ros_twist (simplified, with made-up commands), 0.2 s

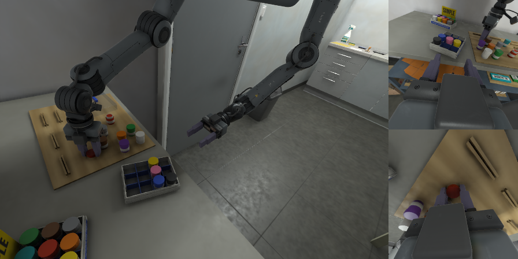R 416 -596 20, 0 0 -100, -1 -100 0, 33. L 387 -230 79, 57 -79 -21, -81 -59 0, 60. Base. Camera 876 -345 527, -76 16 -63, 9 99 14

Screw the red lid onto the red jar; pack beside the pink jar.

right_twist: {linear: {x: -0.003, y: -0.002, z: 0.040}, angular: {x: 0.00, y: 0.00, z: 0.00}}
right_gripper: {position: 0.000}
left_twist: {linear: {x: 0.000, y: 0.000, z: 0.000}, angular: {x: 0.00, y: 0.00, z: 0.00}}
left_gripper: {position: 0.060}
cmd_vel: {linear: {x: 0.000, y: 0.000}, angular: {z: 0.00}}
